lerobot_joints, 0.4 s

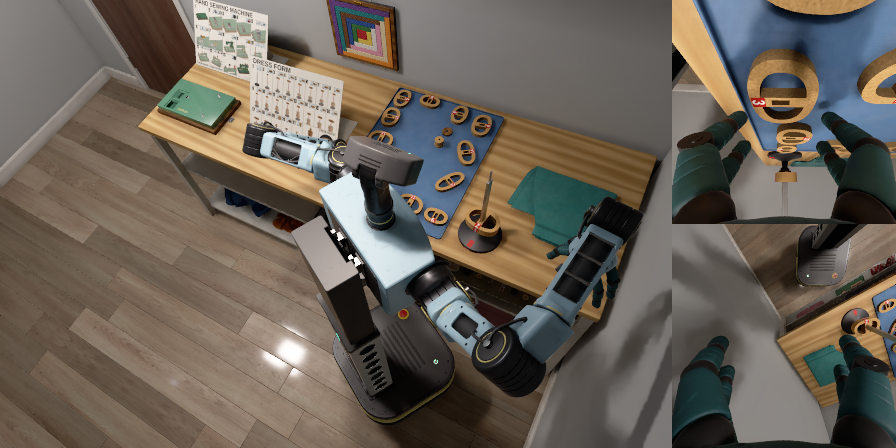R joints 15 134 11 108 -40 99 110, 332 -341 492, 0 0 -100, 0 100 0, 112, tips 19 -66 131, 19 66 131, -19 66 131, -19 -66 131. L joints 82 128 -133 124 -66 36 -3, 206 360 58, 32 -50 -81, 84 54 0, 77, tips 19 47 131, 19 -46 132, -19 -46 132, -19 46 132. Torso joints 759. Base. Camera -192 -544 1504, 13 51 -85, 86 -48 -16
{"right_j1.pos": 14.8, "right_j2.pos": 134.1, "right_j3.pos": 11.1, "right_j4.pos": 107.8, "right_j5.pos": -39.7, "right_j6.pos": 99.2, "right_j7.pos": 110.5, "right_grip.pos": 100, "right_thumb_x.pos": 18.6, "right_thumb_y.pos": -65.8, "right_thumb_z.pos": 131.2, "right_index_x.pos": 18.6, "right_index_y.pos": 65.7, "right_index_z.pos": 131.2, "right_middle_x.pos": -18.6, "right_middle_y.pos": 65.7, "right_middle_z.pos": 131.2, "right_ring_x.pos": -18.6, "right_ring_y.pos": -65.7, "right_ring_z.pos": 131.2, "left_j1.pos": 82.1, "left_j2.pos": 128.3, "left_j3.pos": -132.7, "left_j4.pos": 124.3, "left_j5.pos": -65.6, "left_j6.pos": 35.8, "left_j7.pos": -2.8, "left_grip.pos": 69, "left_thumb_x.pos": 18.6, "left_thumb_y.pos": 46.9, "left_thumb_z.pos": 131.4, "left_index_x.pos": 18.6, "left_index_y.pos": -46.2, "left_index_z.pos": 131.8, "left_middle_x.pos": -18.6, "left_middle_y.pos": -46.0, "left_middle_z.pos": 131.7, "left_ring_x.pos": -18.6, "left_ring_y.pos": 45.8, "left_ring_z.pos": 131.6, "t1.pos": 758.6, "forward.pos": 0.0, "left.pos": 0.0, "turn_left.pos": 0.0}

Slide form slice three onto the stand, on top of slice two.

{"right_j1.pos": 14.8, "right_j2.pos": 134.1, "right_j3.pos": 11.1, "right_j4.pos": 107.8, "right_j5.pos": -39.7, "right_j6.pos": 99.2, "right_j7.pos": 110.5, "right_grip.pos": 100, "right_thumb_x.pos": 18.6, "right_thumb_y.pos": -65.8, "right_thumb_z.pos": 131.2, "right_index_x.pos": 18.6, "right_index_y.pos": 65.7, "right_index_z.pos": 131.2, "right_middle_x.pos": -18.6, "right_middle_y.pos": 65.7, "right_middle_z.pos": 131.2, "right_ring_x.pos": -18.6, "right_ring_y.pos": -65.7, "right_ring_z.pos": 131.2, "left_j1.pos": 83.7, "left_j2.pos": 124.9, "left_j3.pos": -136.7, "left_j4.pos": 121.9, "left_j5.pos": -65.5, "left_j6.pos": 32.6, "left_j7.pos": -3.0, "left_grip.pos": 73, "left_thumb_x.pos": 18.6, "left_thumb_y.pos": 48.8, "left_thumb_z.pos": 130.4, "left_index_x.pos": 18.6, "left_index_y.pos": -49.1, "left_index_z.pos": 130.8, "left_middle_x.pos": -18.6, "left_middle_y.pos": -49.2, "left_middle_z.pos": 130.7, "left_ring_x.pos": -18.6, "left_ring_y.pos": 49.7, "left_ring_z.pos": 130.6, "t1.pos": 758.7, "forward.pos": 0.0, "left.pos": -0.2, "turn_left.pos": 0.0}
